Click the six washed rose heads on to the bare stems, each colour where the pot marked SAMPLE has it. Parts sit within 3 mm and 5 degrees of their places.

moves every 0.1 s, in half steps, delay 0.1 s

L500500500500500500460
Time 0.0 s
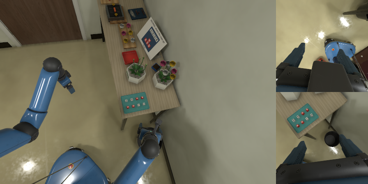C567 R547713284519586548597493475094e493691194 L424727343500600500573500432094e402692270

R509500488498502499500 L500502500503500497460
R522498470497504497500 L501504503506502494460
R535500451496504494500 L503508503508502490500
R543500439494506494500 L505510504511502487462
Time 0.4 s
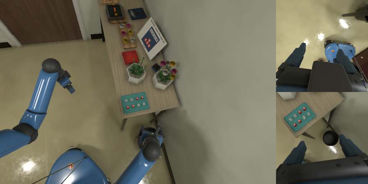C567 R551714278522586546596490473094e493692191 L425728344504600504572499431076e401693268

R550498433494508494500 L505512504514504486500
R552500425492510493500 L504512506516504485500
R556500420490510492500 L505512508517504483500
R559500419491510490500 L505514508517504483500
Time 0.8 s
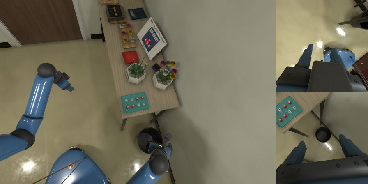C567 R563713261529587539593483467094e494694186 L426731345517597515570499429052e398696262

R559500419493510491500 L505514508517504483500
R558500421493510491500 L504514506517504483500
R555500424492508493500 L504512506517504483500
R549500430492508493500 L504510506516502485500
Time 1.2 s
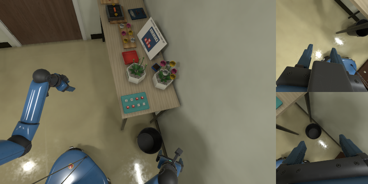C567 R576714243537587532589476462094e495695180 L427734347530592526568499426052e395698255

R543498441494508494500 L504508506515502488500
R535498451494506494500 L502508505512502491500
R524500468 L501506503506502494500
R509500486499502497500 L499502502503500497500
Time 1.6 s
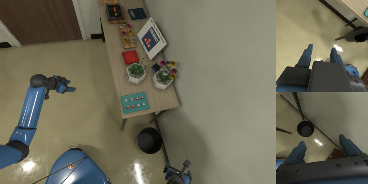C567 R584714232542587527587471460094e497695178 L428736348537587533567500425052e394699251

hold
hold
hold
L501498498 B501502499
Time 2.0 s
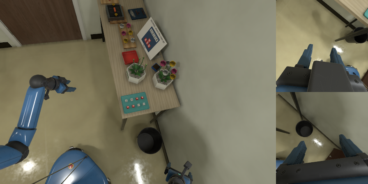C567 R584713232543587526586470459094e496695178 L428736348537586534567500426052e394699250

B503506497
B506511495
B508517492
B511523490
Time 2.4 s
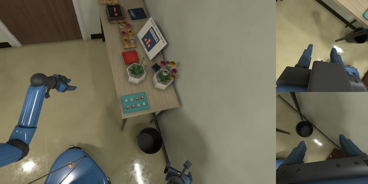C567 R583714233543586526586470458094e495695180 L429735351537586534566501425052e394699253

B514528487
B517533484
B519538482
B522542481
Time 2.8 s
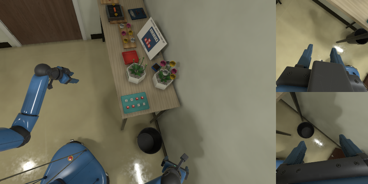C567 R579713241544586524583470454094e489695193 L431735367539586531562500422052e391699272

B524545479
B526549476
B527553475
B529556474
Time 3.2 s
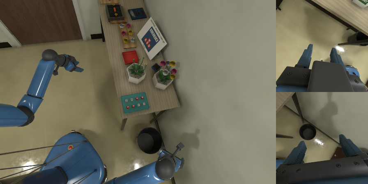C567 R575714253546587521580470448094e481695211 L436735389541586528556500417052e390699297

B531558472
B532560471
B532561471
B532562471
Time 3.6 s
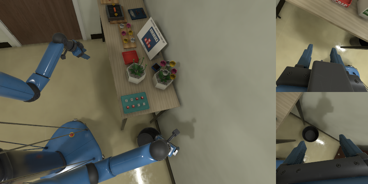C567 R571713268547587516575470441094e474695234 L445736415544587525549500413052e390699328

B533563470
B533562470
B533562471
B532561471
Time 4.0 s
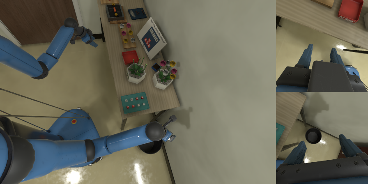C567 R569713283549586512569470434094e469695259 L456736442546586520540500408052e394699360

B531559472
B530557473
R501500498 B529555474
B527552475
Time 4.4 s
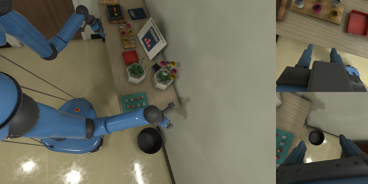C567 R568713296550587508564470429094e466695277 L468736463547587517533500406052e399699382

B525548477
B523544479
B520540481
B518536483
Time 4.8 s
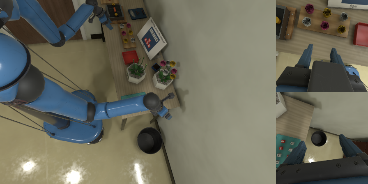C567 R568714309550587504558470424094e465695300 L481736483548587513526500403052e407699411

B516531486
B513526488
B510520490
B508515493
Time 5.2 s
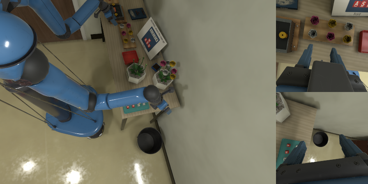C567 R568713316550587502555470422094e465695311 L488736493549587511522500402052e411699424

B505510496
hold
hold
hold
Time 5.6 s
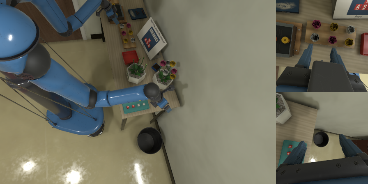C567 R568714318550587502555470422094e465695313 L490736495549587511521500402052e412699427

hold
hold
hold
L505494491
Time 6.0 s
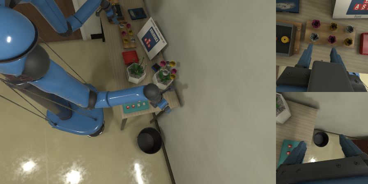C567 R568714317550587502555470422094e465695313 L489735495549587511521500402052e412699427

L511488476
L517496459500504500500
L522510451500506500500
L523528453499506502500
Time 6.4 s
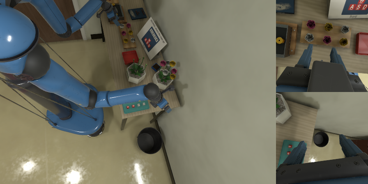C567 R568713317550587502555470422094e465695313 L492735488549587510520500402052e411699425

L522540463499506502500
L521538478
L514528490
L507514498
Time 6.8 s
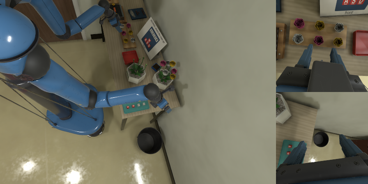C567 R568714317550587502555470422094e465695313 L497743481548587508516500401052e410700422

hold
hold
hold
hold
L502512507
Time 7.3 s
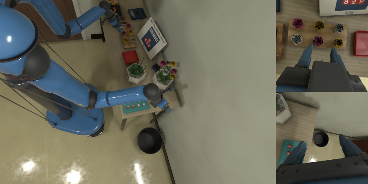C567 R568714317550587502555470422094e465695313 L498744481549587508516500401052e411700422

L508528513
L515542518
L519552518
L525552513
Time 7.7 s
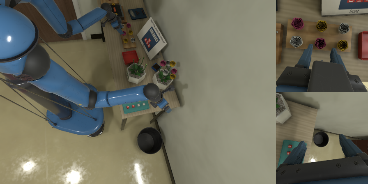C567 R568713317550587502555470422094e465695313 L501753485549587508516500401052e414699425

L525548507
L519534505
L510520502500500500460
L504508501500500500460
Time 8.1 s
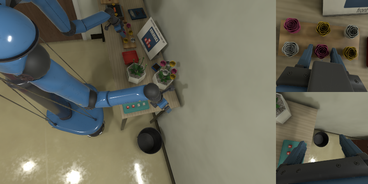C567 R568714317550587502555470422094e465695313 L505761486549587508516500401052e417698428

L502504501500500500460
L500502500500500500460
L500502500500500500490
L500502500500500500490
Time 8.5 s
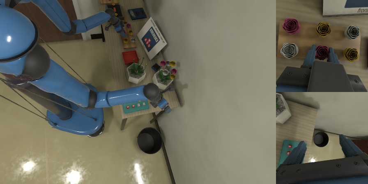C567 R568713317550587502555470422094e465695313 L506761486549587508516500401035e418698429

L500502500500500500490
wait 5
L500482500
L499460496
L503442475
L507436451
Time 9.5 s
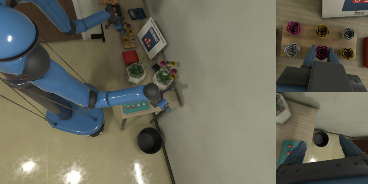C567 R568714317550587502555470422094e465695313 L506756485549587508516500401035e418698428

L509438429
L510448412
L511456406
L511458404
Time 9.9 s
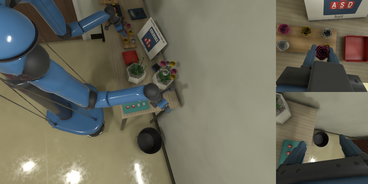C567 R568713317550587502555470422094e465695313 L508743468549587509517501401035e413699422

L509458403
L507460403
L507460403
L510462402
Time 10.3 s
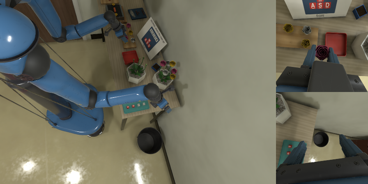C567 R568713317550587502555470422094e465695313 L509732444549587509517501401035e407700416

L511466400
L513470400
L515476399
L516482397
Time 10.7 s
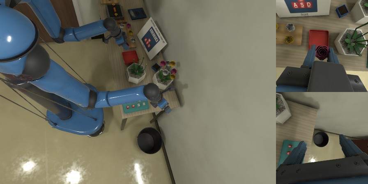C567 R568713317550587502555470422094e465695313 L512726422549587509517501401035e408700415

L518488396
L520494397
L523502402
L521510412
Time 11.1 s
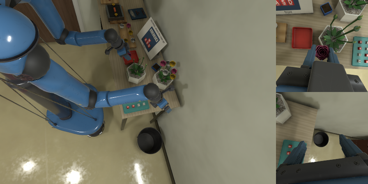C567 R568713317550587502555470422094e465695313 L516724399549587509517501401035e414699412

L519518437
L515522463
L507514486
hold
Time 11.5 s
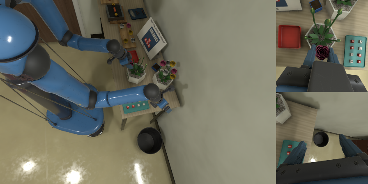C567 R568714317550587502555470422094e465695313 L519728389549587508516500401035e418699409

hold
hold
L500512500
L502524501
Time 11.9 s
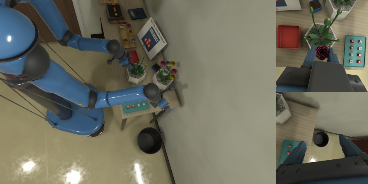C567 R568713317550587502555470422094e465695313 L519728389549587508516500401035e418699409

L502524501
L499518502
L497518501
L500522500
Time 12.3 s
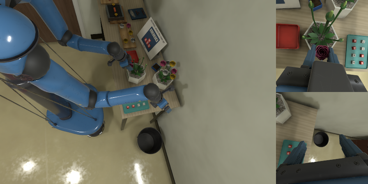C567 R568713317550587502555470422094e465695313 L520734389549587508516500401035e417699410

L500522500
L500530500
hold
hold
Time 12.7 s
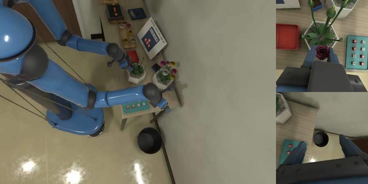C567 R567713317550586502555470422094e465695313 L520734389551586508516500401035e416699410

L500518500
L500508500
L500502500
L500496500
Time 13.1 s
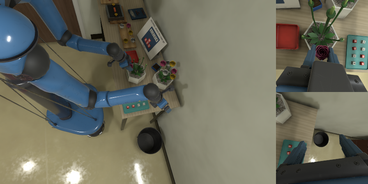C567 R568714317550587502555470422094e465695313 L520734389550587508516500401035e416699410

hold
hold
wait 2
L500500500500500500510
L500502500
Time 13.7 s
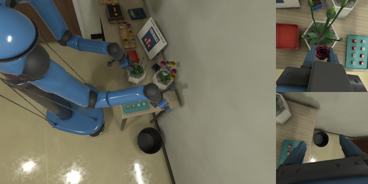C567 R568713317550587502555470422094e465695313 L520734389549587508516500401035e417699410

hold
hold
hold
hold
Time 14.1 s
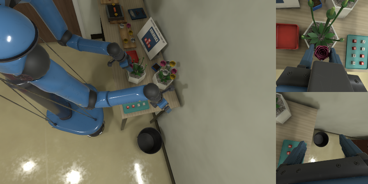C567 R568714317550587502555470422094e465695313 L520734389549587508516500401045e417699410

hold
hold
hold
L492482499
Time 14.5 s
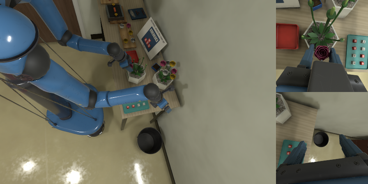C567 R568713317550587502555470422094e465695313 L520734389549587508516500401045e417699410

L485464499
L479454505
L474452518
L470464547
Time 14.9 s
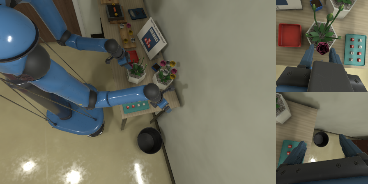C567 R568714317550587502555470422094e465695313 L515725391549587508516500401045e415699411

L469480574500498500507
L472496590
L474508597
L477520598
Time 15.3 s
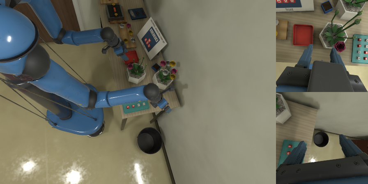C567 R568713317550587502555470422094e465695313 L509723410549587508517499401052e406700414

L482526598502498501500
L484530596
L485534595
L485536595502498501500
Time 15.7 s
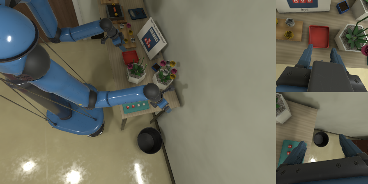C567 R568713317550587502555470422094e465695313 L505730432549587508517499401052e401700414

L485538595
L485540595500498500500
L488540593
L494544587
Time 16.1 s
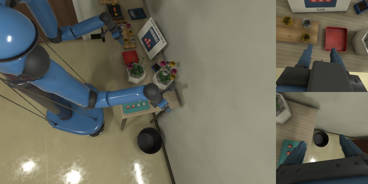C567 R568713317550587502555470422094e465695313 L502739453548587508518499402052e402700415

L500546577
L504542553
L508532531
L506518513
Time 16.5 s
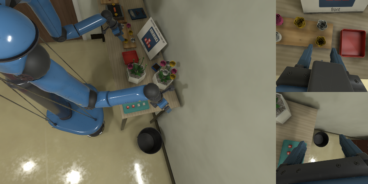C567 R568714317550587502555470422094e465695313 L503748465548587508518499402052e407700418

hold
hold
hold
hold
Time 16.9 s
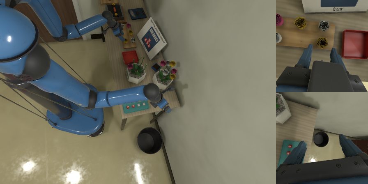C567 R568713317550587502555470422094e465695313 L503749466548587509518500402052e407700418

L508514501
L518530502
L526542503
L528548504
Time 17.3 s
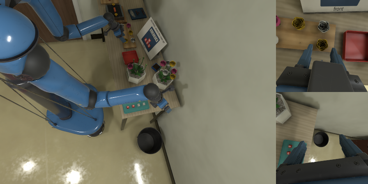C567 R568713317550587502555470422094e465695313 L507755466548587509518500402052e410700419

L522540504
L512524502500500500460
L506512500500500500460
L503506499500500500460
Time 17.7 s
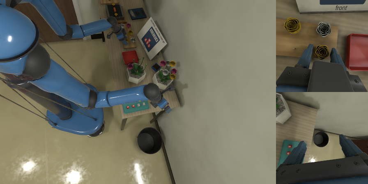C567 R568714317550587502555470422094e465695313 L511761467548587509518500402047e414699421

L500500500500500500460
L500498500500500500490
L500500500500500500490
L500500500500500500490
hold
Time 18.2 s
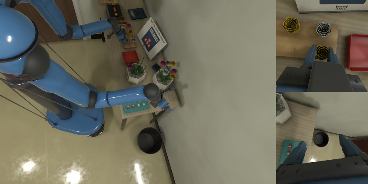C567 R568714317550587502555470422094e465695313 L511761467548587509518500402036e414699421

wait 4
L500480500
L499460496
L502444482
L507432462
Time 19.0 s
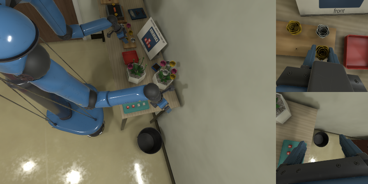C567 R568714317550587502555470422094e465695313 L511756466548587509519500402036e413699421

L510430442
L511434428500500500500
L513438424
L513442422
